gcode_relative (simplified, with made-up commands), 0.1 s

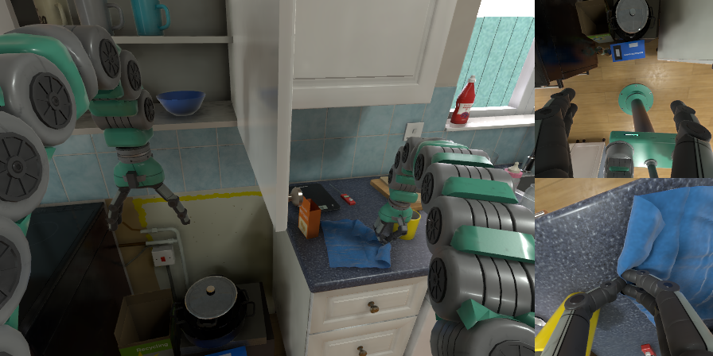R 727 -438 934, 14 -2 -99, 12 99 0, 0, tips 0 -6 143, 12 5 145, -12 5 145. L 559 214 1161, 0 0 -100, 0 -100 0, 126, tips 0 75 145, 12 -74 147, -12 -74 147. Camera 41 -6 1521, 89 -6 -46, -7 -100 0

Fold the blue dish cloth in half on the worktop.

T1 G91 G1 X-0.1 Y-1.0 Z-1.0
T1 M100 (thumb) 0.0 -12.0 6.0
T1 M100 (index) 0.0 12.0 4.0
T1 M100 (middle) 0.0 11.0 4.0
